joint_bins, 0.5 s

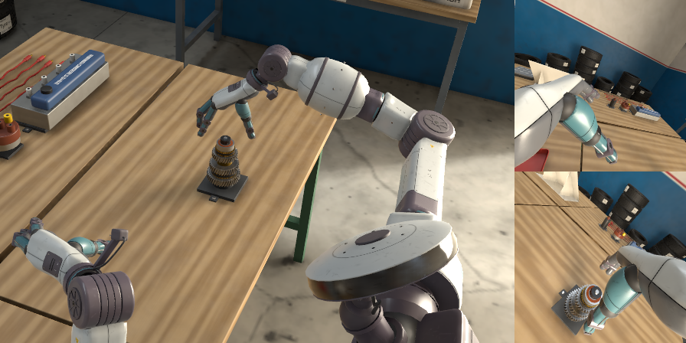R joints 107 95 -57 94 102 -67 -14, 629 -685 202, 1 0 -100, 97 22 1, 119, tips 21 -13 152, 33 130 154, 9 125 154. L joints 94 23 -19 122 50 -87 80, 727 11 395, 20 -82 -53, -98 -13 -15, 119, tips 21 14 152, 30 -130 154, 6 -130 154. Torso joints 287. Camera 215 795 1293, 16 -76 -62, -96 -26 7

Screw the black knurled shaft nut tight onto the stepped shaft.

127 127 126 125 136 129 113 223 128 137 129 128 119 129 128 121 129 128 128 128 128 128 128 128 255 128 128 128 128 128 128 128 128 128 128
